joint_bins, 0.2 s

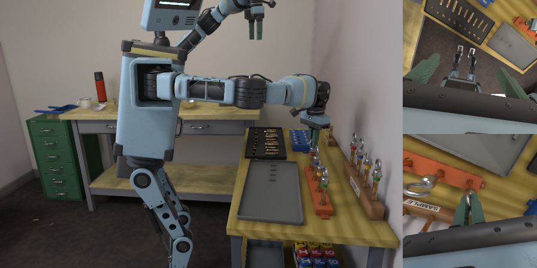R joints 98 35 -92 64 89 -84 -166, 591 -298 135, 0 0 -100, -25 97 0, 7. L joints 143 4 -93 55 124 -111 56, 453 26 536, 1 0 -100, 0 -100 0, 110. Torso joints 498. Base. Camera 72 -1334 558, 8 95 -31, 99 -10 -6

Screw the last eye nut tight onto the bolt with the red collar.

128 128 128 128 128 128 128 1 128 128 128 128 128 128 128 255 128 128 128 128
